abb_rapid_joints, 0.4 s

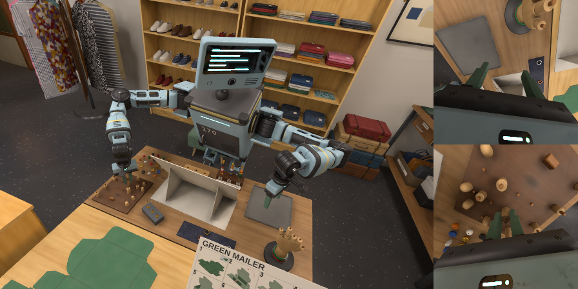R joints 122 54 -119 102 -91 66 -6, 490 -324 825, 0 0 -100, 79 -61 -1, 18. L joints 135 80 -98 122 99 -98 -70, 389 392 1014, 1 0 -100, 93 -37 1, 71. Torso joints 417. Base. Camera 1020 367 1703, -74 -30 -60, -44 89 10
T_ROB_R: MoveAbsJ [121.9,54.5,-118.9,101.7,-90.9,66.0,-6.1], vmax, fine, tool0;
T_ROB_R: g_MoveTo 18.2;
T_ROB_L: MoveAbsJ [135.5,80.2,-98.0,122.2,98.8,-97.7,-69.6], vmax, fine, tool0;
T_ROB_L: g_MoveTo 70.7;
Set_torso [416.8];
Set_base [0.0,0.0,0.0];

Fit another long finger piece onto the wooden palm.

T_ROB_R: MoveAbsJ [123.2,54.5,-119.5,102.1,-90.2,66.3,-6.1], vmax, fine, tool0;
T_ROB_R: g_MoveTo 0.2;
T_ROB_L: MoveAbsJ [135.7,80.3,-97.8,122.2,98.9,-97.9,-69.6], vmax, fine, tool0;
Set_torso [415.6];
Set_base [0.0,0.1,0.0];
